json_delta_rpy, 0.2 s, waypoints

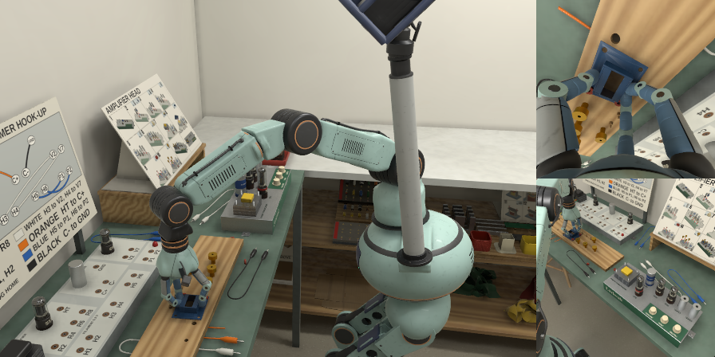R 405 510 899, 0 0 -100, 99 16 0, 26, tips 0 -48 146, 6 4 145, -5 4 146. Base. Camera -87 1375 1668, 27 -86 -42, -96 -29 -1

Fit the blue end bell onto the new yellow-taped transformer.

{"arm": {"position": {"x": -0.3, "y": -0.3, "z": 16.6}, "grip": 0.08, "thumb": {"thumb_x": 0.0, "thumb_y": 12.5, "thumb_z": -1.9}, "index": {"index_x": -11.0, "index_y": -6.9, "index_z": -6.9}, "middle": {"middle_x": 11.7, "middle_y": -7.6, "middle_z": -8.6}}, "base": {"forward": -0.1, "left": -0.1, "turn_left": 0.0}}
